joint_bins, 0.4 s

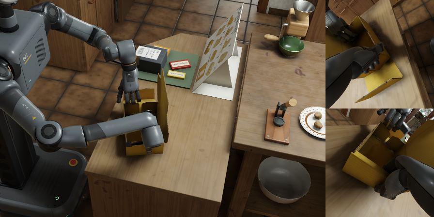R joints 60 42 -52 67 105 -78 -76, 633 -139 830, 4 0 -100, -23 97 -1, 3, tips 16 38 122, 24 57 124, 6 59 123, -14 61 120. L joints 31 38 -33 123 53 -97 -11, 486 105 878, 0 32 -95, -36 88 30, 0, tips 66 -95 80, 27 -79 104, 6 -81 109, -16 -79 106. Torso joints 595. Base. Camera 860 -1196 2179, -12 69 -72, 98 21 4

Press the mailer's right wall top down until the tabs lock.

128 128 128 127 128 128 128 0 128 128 128 128 128 128 128 128 128 128 128 128 129 127 127 126 128 129 127 0 128 128 128 128 127 128 128 126 129 128 128 128 128 128 128 128
